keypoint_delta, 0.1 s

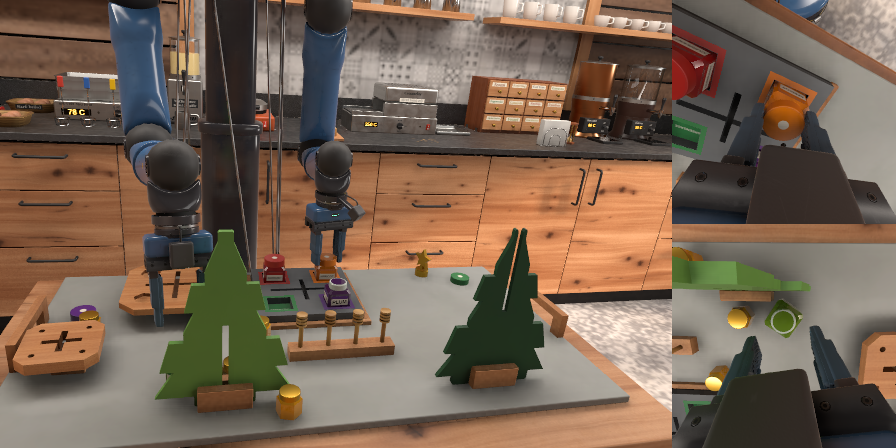R -202 406 678, 10 97 -23, -91 0 -41, 56. L 14 456 1041, 0 100 0, 89 0 46, 43. Base. Camera 541, 3 34 94, 100 -8 0

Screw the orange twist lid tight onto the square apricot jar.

R501505499499500499499500500 L499500500516501508482501491 B500500500
